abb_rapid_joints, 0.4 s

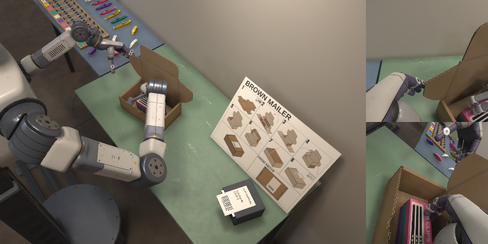R joints 39 25 -56 91 59 -60 -32, 528 -20 847, 11 -1 -99, 24 97 1, 69, tips 15 4 124, 24 89 125, 6 88 125, -10 40 66, -21 40 59. L joints 10 25 -7 109 49 -70 35, 530 164 925, -5 -65 -76, -99 -5 11, 96, tips 15 12 123, 21 -106 124, 4 -106 125, -12 -106 122, -28 -105 102. Torso joints 760. Base. Camera 59 -784 1927, 38 45 -81, 76 -65 0
T_ROB_R: MoveAbsJ [39.1,25.3,-55.6,91.1,58.7,-59.6,-32.1], vmax, fine, tool0;
T_ROB_R: g_MoveTo 69.2;
T_ROB_R: Set_thumb [14.6,4.1,124.2];
T_ROB_R: Set_index [23.7,88.6,125.1];
T_ROB_R: Set_middle [6.4,88.1,125.3];
T_ROB_R: Set_ring [-10.2,40.0,66.0];
T_ROB_R: Set_little [-21.2,39.5,59.5];
T_ROB_L: MoveAbsJ [10.3,25.4,-7.4,108.8,48.8,-70.0,35.0], vmax, fine, tool0;
T_ROB_L: g_MoveTo 96.0;
T_ROB_L: Set_thumb [15.1,12.0,122.9];
T_ROB_L: Set_index [20.9,-105.6,124.3];
T_ROB_L: Set_middle [3.6,-106.0,125.0];
T_ROB_L: Set_ring [-12.4,-106.4,121.7];
T_ROB_L: Set_little [-27.9,-104.7,102.0];
Set_torso [760.2];
Set_base [0.0,0.0,0.0];

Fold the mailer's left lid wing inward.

T_ROB_R: MoveAbsJ [38.9,25.2,-55.9,90.4,58.3,-59.3,-32.3], vmax, fine, tool0;
T_ROB_R: g_MoveTo 65.7;
T_ROB_R: Set_thumb [16.2,6.6,124.3];
T_ROB_R: Set_index [24.2,87.4,125.3];
T_ROB_R: Set_middle [6.3,88.7,125.3];
T_ROB_R: Set_ring [-10.3,40.1,65.6];
T_ROB_R: Set_little [-21.2,39.6,59.4];
T_ROB_L: MoveAbsJ [7.7,25.2,-7.4,112.5,47.0,-70.2,37.2], vmax, fine, tool0;
T_ROB_L: Set_thumb [15.1,12.1,122.8];
T_ROB_L: Set_index [20.6,-105.0,124.1];
T_ROB_L: Set_middle [3.6,-106.2,125.0];
T_ROB_L: Set_ring [-12.1,-107.3,121.6];
T_ROB_L: Set_little [-27.8,-105.0,102.1];
Set_base [0.0,0.1,0.0];
